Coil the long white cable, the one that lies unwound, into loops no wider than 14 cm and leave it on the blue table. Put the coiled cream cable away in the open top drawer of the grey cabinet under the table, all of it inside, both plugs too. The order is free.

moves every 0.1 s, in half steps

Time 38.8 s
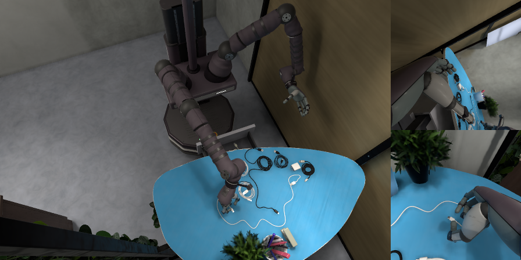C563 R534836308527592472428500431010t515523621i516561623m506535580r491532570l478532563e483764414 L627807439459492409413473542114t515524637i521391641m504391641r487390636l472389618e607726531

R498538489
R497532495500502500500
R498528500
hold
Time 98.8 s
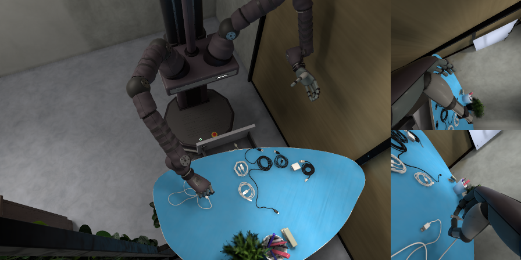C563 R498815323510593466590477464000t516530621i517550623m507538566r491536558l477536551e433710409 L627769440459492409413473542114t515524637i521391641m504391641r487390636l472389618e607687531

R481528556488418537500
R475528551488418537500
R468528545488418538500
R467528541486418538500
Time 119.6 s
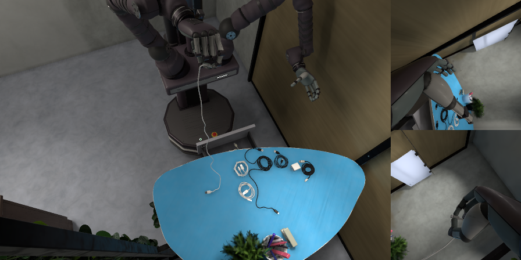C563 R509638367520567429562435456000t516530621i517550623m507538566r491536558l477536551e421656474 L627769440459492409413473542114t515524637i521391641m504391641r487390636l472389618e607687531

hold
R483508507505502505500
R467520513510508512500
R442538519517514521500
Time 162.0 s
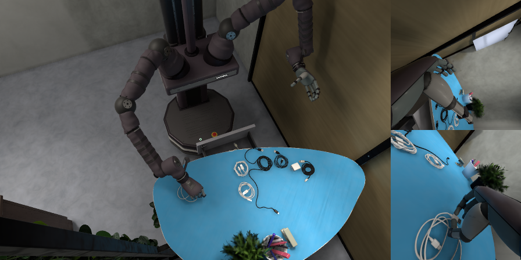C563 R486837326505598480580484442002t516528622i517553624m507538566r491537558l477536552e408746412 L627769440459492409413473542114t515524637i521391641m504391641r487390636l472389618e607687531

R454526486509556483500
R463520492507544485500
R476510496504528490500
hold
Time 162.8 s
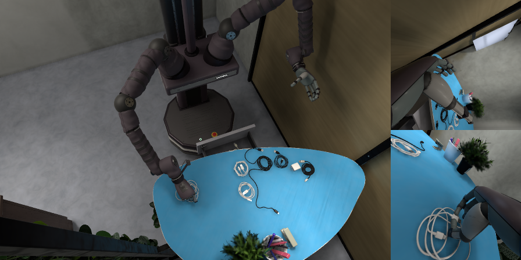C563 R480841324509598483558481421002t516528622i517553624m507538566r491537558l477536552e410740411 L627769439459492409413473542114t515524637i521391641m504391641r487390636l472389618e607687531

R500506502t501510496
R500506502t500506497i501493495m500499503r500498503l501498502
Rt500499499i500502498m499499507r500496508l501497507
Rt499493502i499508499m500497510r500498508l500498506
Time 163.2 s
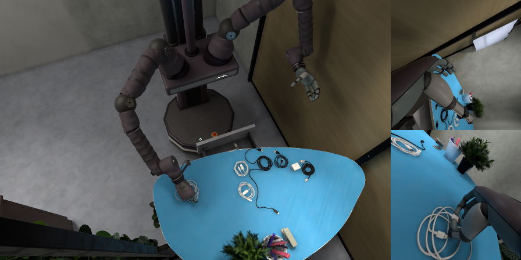C563 R480842325509598483558481421002t517528621i517554623m507537570r491534562l478534555e410741411 L627769439459492409413473542114t515524637i521391641m504391641r487390636l472389618e607687531

Rt499493500i499509499m500498510r500499507l500499506
Rt499494500i499507500r500499505l500499505
R498500502t500496499i500502500
Rt500497500
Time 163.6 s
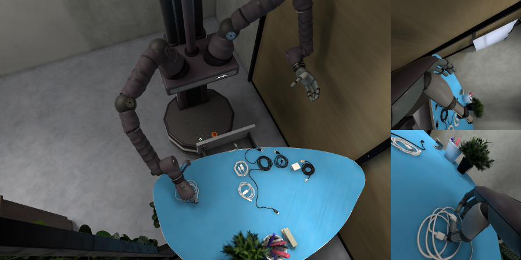C563 R480842324509598483558481421013t516521621i516563622m507535579r491532570l478532563e410741410 L627769440459492409413473542114t515524637i521391641m504391641r487390636l472389618e607687531

R498496502
R498480502
R496460501
R480442499t500501500
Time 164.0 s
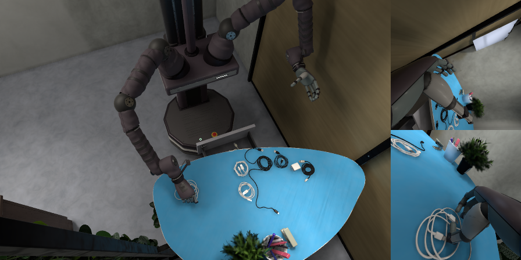C563 R479840324509598483558481421015t516519622i516563622m507535580r491532570l478532563e409739411 L627769439459492409413473542114t515524637i521391641m504391641r487390636l472389618e607687531

R458436495t500502500
R428448492
R409468489
R401490488
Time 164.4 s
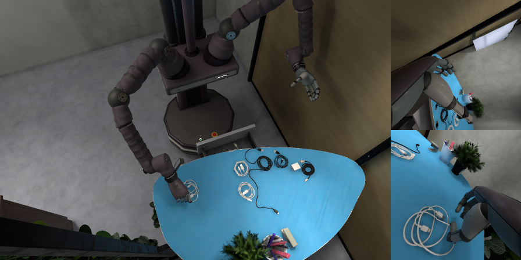C563 R471831323509598482558481421013t516521622i516563622m507535580r491532570l478532563e402735414 L627769440459492409413473542114t515524637i521391641m504391641r487390636l472389618e607687531

R407504487
R423512489
R443514491
R466510494
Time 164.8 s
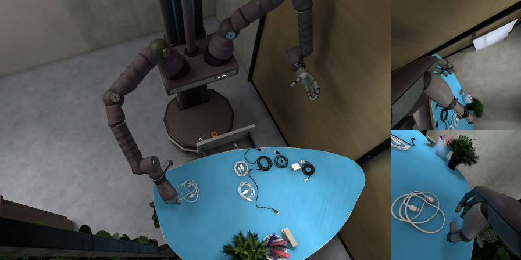C563 R458833321509598483558481421013t516521622i516563622m507535580r491532570l478532563e394742419 L627769440459492409413473542114t515524637i521391641m504391641r487390636l472389618e607687531

hold
R494500501
hold
hold
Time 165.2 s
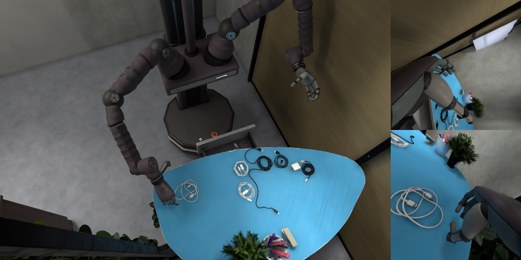C563 R456833321509598483558481421013t516521622i516563622m507535580r491532570l478532563e393744420 L627769439459492409413473542114t515524637i521391641m504391641r487390636l472389618e607687531

hold
hold
hold
hold
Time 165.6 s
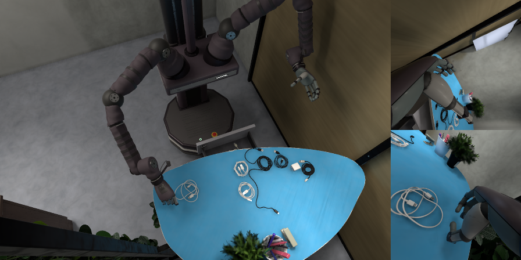C563 R455833321509598483558481421013t516521622i516563622m507535580r491532570l478532563e393744420 L627769439459492409413473542114t515524637i521391641m504391641r487390636l472389618e607687531

R497506506500498510500t500504500i500495500
R494514509503498521500
R491522515503496531500t500504500i500495500
R489526516504496537500
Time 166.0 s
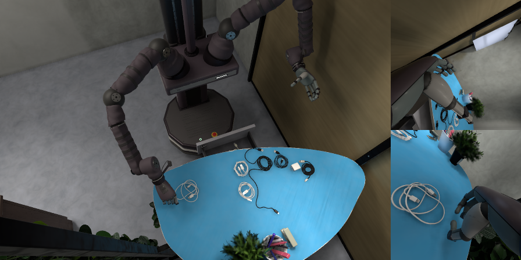C563 R455836322501599484560487421007t516525622i516558623m507535579r491532570l478532563e397738417 L627769439459492409413473541114t515524637i521391641m504391641r487390636l472389618e607687531

R489528516502496535500t500502500
R490526513501498531500t500498500i500499500
R492526509501500520500t500500499i500496498m500501499r500500499l500500499
R499526506t500502500i500499500m500501501r500500501
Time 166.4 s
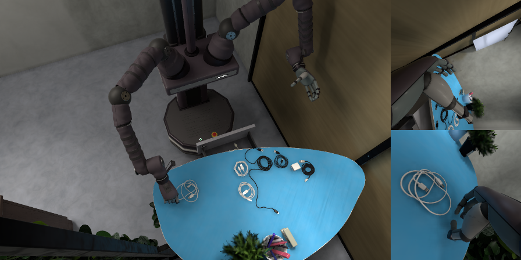C563 R452840324484598485563498422005t516525621i516556622m507535579r491532570l478532563e408729412 L627769439459492409413473541114t515524637i521391641m504391641r487390636l472389618e607687531

R511520510t500503499i500497499m499500500r500500499
R520512513t500500501i500501500m500500501r500500501
R528504515t501500500i500501500l500500501
R530500515m500500501
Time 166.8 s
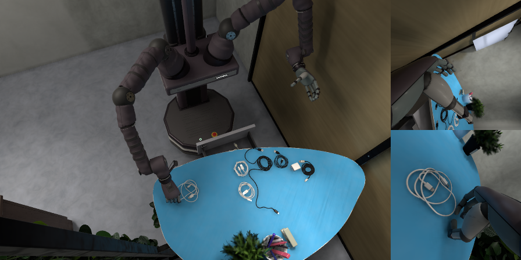C563 R455843326482597485563500422004t516527622i517556622m507535580r491532570l478532562e412727410 L627769439459492409413473542114t515524637i521391641m504391641r487390636l472389618e607687531

R532498515
R530498515
R528498515
R526498514
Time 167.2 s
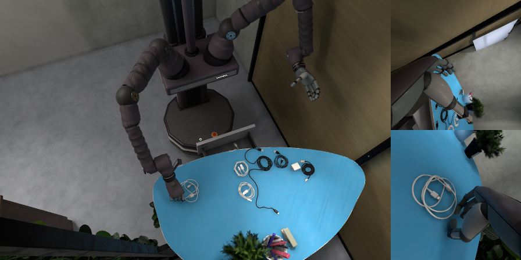C563 R460843328482597485562500422003t517527621i517556622m507535580r491532570l478532563e418724409 L627769440459492409413473542114t515524637i521391641m504391641r487390636l472389618e607687531

R518498511
hold
R504498503
hold
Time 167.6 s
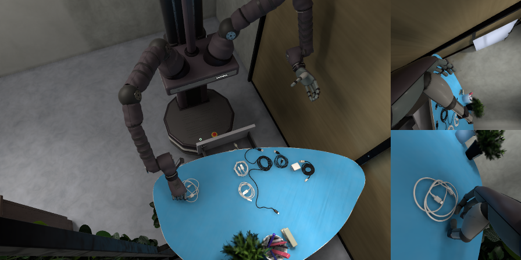C563 R462843329482597485562500422003t517527621i517556622m507535580r491532570l478532563e421722408 L627769439459492409413473542114t515524637i521391641m504391641r487390636l472389618e607687531

hold
R494482501
R490462500500498500500t499494500i499506500
R486438502497494495500t498488501i498513500
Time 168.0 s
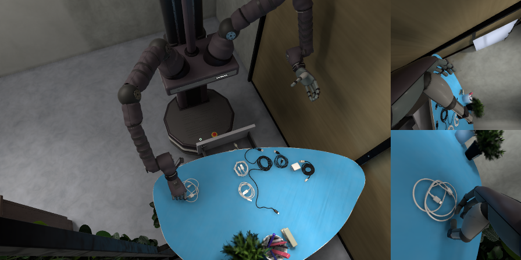C563 R462841329482597485563500422006t517526621i516558622m507535580r491532570l478532563e420721409 L627769439459492409413473542114t515524637i521391641m504391641r487390636l472389618e607687531

R488420510493490491500t499488502
R490402527492484489500t499494500
R495388544490480486500t500498499
R503384565492476487500
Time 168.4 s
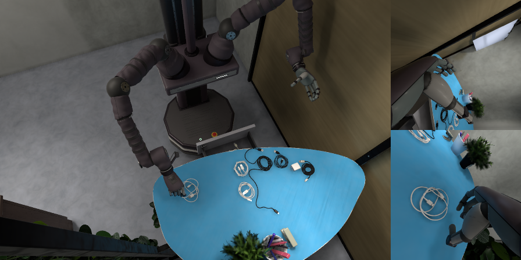C563 R460827332488597480568493427022t515515622i515569622m507535580r491532570l478532563e407715416 L627769439459492409413473542114t515524637i521391641m504391641r487390636l472389618e607687531

R513388583492476485500
R519394596491474482500
R522398603489476482500
R521400605487478480500
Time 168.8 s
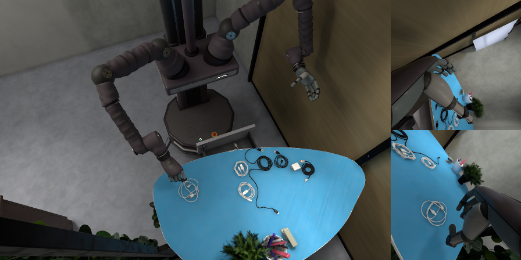C563 R464810346500597474576483437023t515514621i515569622m507535580r491532570l478532563e391709428 L627769440459492409413473542114t515524637i521391641m504391641r487390636l472389618e607687531

R522402603485482477500
R519412594485486477500
R517422582485490479500
R514440565489494482500
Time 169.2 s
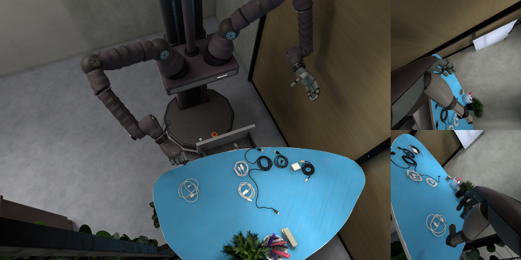C563 R468795360513593466579470446023t515514621i515569622m507535580r491532570l478532563e378708442 L627769440459492409413473542114t515524637i521391641m504391641r487390636l472389618e607687531

R510456548492496485500
R505474529
hold
R501494506498500498500
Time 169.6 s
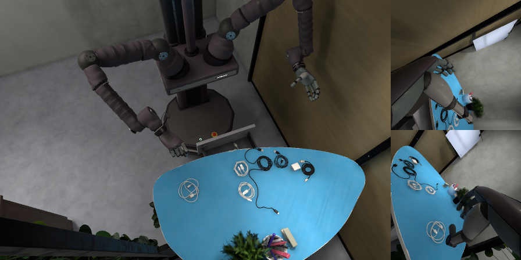C563 R469790366519591463577463448023t515514621i515569622m507535580r491532570l478532563e374709448 L627769439459492409413473542114t515524637i521391641m504391641r487390636l472389618e607687531

R499498504
hold
hold
hold
